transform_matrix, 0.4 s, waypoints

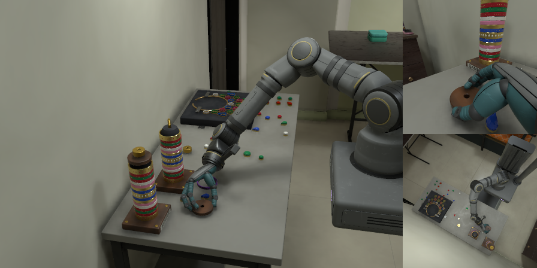R 498 131 19, -32 67 -67, 86 51 10, 42, tips 14 11 104, 18 60 104, 3 72 105. Base. Camera 262 980 709, 23 -85 -48, -97 -24 -4
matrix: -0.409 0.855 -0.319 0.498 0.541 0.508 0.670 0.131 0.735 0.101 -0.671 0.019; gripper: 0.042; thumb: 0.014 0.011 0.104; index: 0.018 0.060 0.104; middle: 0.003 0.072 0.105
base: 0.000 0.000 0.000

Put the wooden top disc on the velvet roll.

matrix: -0.347 0.902 -0.256 0.511 0.576 0.420 0.701 0.120 0.740 0.096 -0.666 0.099; gripper: 0.027; thumb: 0.013 0.020 0.104; index: 0.018 0.059 0.104; middle: 0.004 0.063 0.104
base: 0.000 0.000 0.001
